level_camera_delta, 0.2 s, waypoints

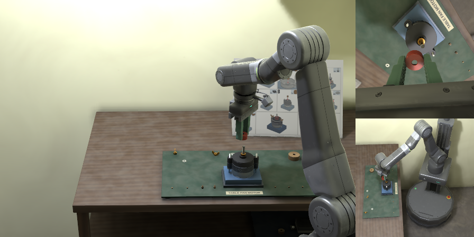R 208 936 1698, 0 100 0, -59 0 -81, 30. Camera 1965, 0 46 89, 100 0 0

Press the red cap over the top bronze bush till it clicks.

R503498481500499500470
